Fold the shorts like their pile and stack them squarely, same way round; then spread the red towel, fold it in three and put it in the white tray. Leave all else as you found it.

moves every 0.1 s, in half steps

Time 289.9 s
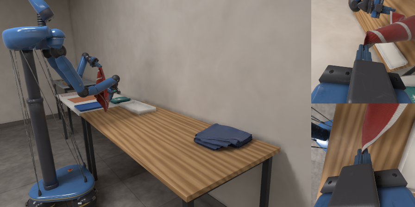C515 R384621763462587532553492585005e346588696 L361547805575550456463586534002e287583796

hold
hold
hold
hold
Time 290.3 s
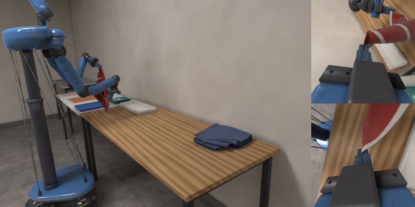C515 R384622763462587532553492585005e346588696 L361547805575550456463586534002e287583796

hold
hold
hold
hold
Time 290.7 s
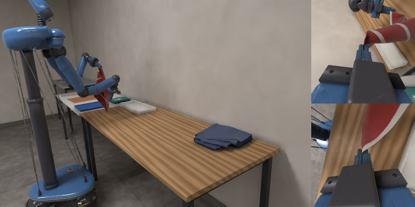C515 R384622763462587532553492585005e346588696 L361547805575550456463586534002e287583796

hold
hold
hold
hold
